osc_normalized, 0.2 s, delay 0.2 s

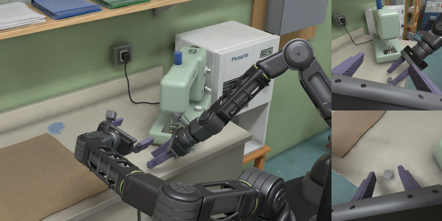R 528 207 35, 56 49 -67, 66 -75 0, 55. L 497 301 198, 44 -84 -33, -89 -36 -28, 110. Camera -505 941 935, 69 -53 -49, -60 -80 1

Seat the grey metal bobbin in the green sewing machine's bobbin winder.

[0.009, 0.010, -0.012, 0.000, 0.000, 0.000, -0.01, 0.000, 0.000, 0.000, 0.000, 0.000, 0.000, -1.00]
